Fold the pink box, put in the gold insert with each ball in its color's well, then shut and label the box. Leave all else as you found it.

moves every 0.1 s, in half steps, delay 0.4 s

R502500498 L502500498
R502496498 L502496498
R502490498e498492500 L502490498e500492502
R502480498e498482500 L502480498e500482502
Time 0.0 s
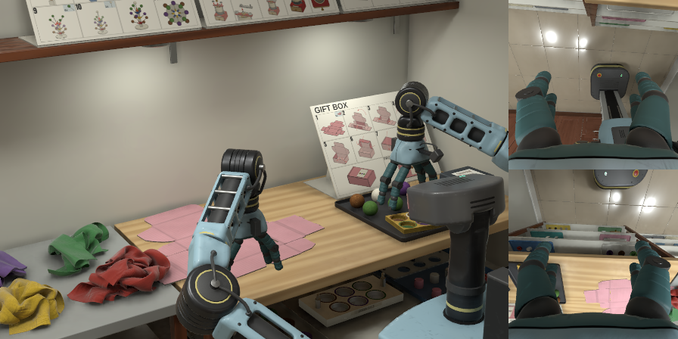C519 R585643636500600500416500445112t519434631i519566631m481566631r481434631e647625610 L494662585500600500584500555112t519566631i519434631m481434631r481566631e480641519

R500470498e498470502 L502470498e500470502
R502460498e498460502 L502460498e500460502
R502450498e496452501 L500450498e500452502
R502440498e494446499 L500440498e503446504
R500436498e492444499 L502436498e503442506
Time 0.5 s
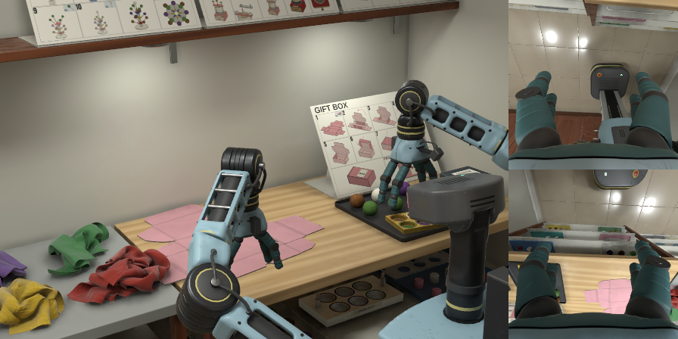C519 R585642636500600500416500445112t519434631i519566631m481566631r481434631e647624610 L494660585500600500584500555112t519566631i519434631m481434631r481566631e480640519

R500436498e494442499 L502436498e503442504
R502438498e494442501 L502438500e503442504
R502440498e496444501 L502440500e503442504
R502444498e498446502 L502444498e500444502
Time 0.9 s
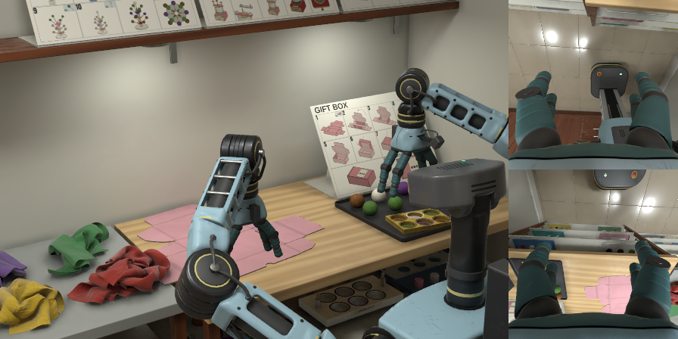C519 R585634636500600500416500445112t519434631i519566631m481566631r481434631e647616609 L494653585500600500584500555112t519566631i519434631m481434631r481566631e480633519

R502446498e498446502 L502444498e500446502
R502444498e498446500 L500444498e500446502
R502444498e498446500 L500444498e500446502
R502446498e498446500 L502446498e500446502
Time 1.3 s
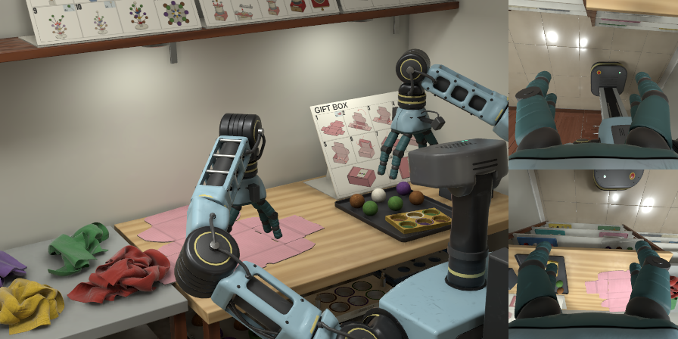C519 R585624636500600500416500445112t519434631i519566631m481566631r481434631e646607609 L494643585500600500584500555112t519566631i519434631m481434631r481566631e480623519

R502448498e498446502 L502448498e500448500
R502446498e498446500 L502444498e500446502
R502444498e496446501 L502444498e500446502
R500446498e496446503 L502446498e500448502
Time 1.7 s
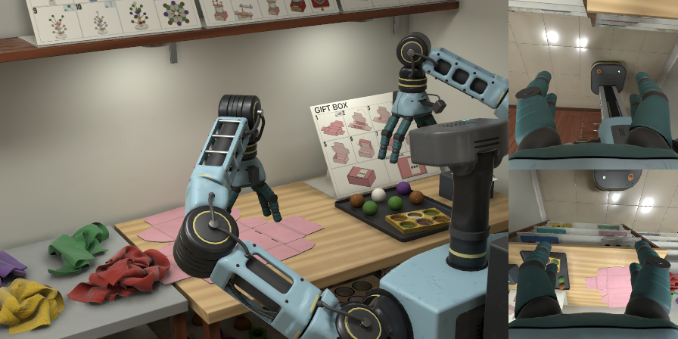C519 R585616636500600500416500445112t519434631i519566631m481566631r481434631e646598609 L494635585500600500584500555112t519566631i519434631m481434631r481566631e480614519

R500444498e496446503 L502444498e500446502
R502446498e498446502 L500446498e500446502
R502444498e498446500 L500444498e500446502
R502446498e498446500 L502446498e500446502
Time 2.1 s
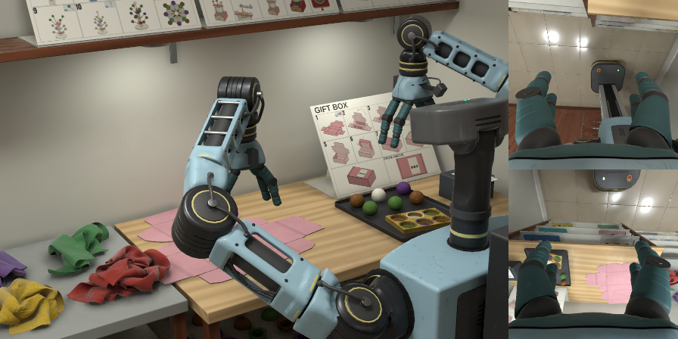C519 R585607636500600500416500445112t519434631i519566631m481566631r481434631e646589609 L494625585500600500584500555112t519566631i519434631m481434631r481566631e480606519

R502444498e498446500 L502446498e500446502
R502444498e498446502 L502446498e500446502
R502442498e496444501 L502442498e500446502
R502446498e498446502 L502444498e500446502
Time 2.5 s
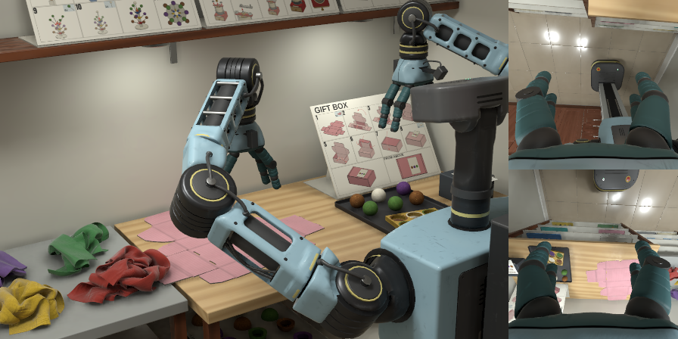C519 R585598636500600500416500445112t519434631i519566631m481566631r481434631e646581609 L494616585500600500584500555112t519566631i519434631m481434631r481566631e480597519

R502446498e498446500 L502444498e500446502
R502446498e498446502 L502446498e500446502
R502444498e496444501 L502444498e500446502
R502444498e496444501 L502444498e500446502
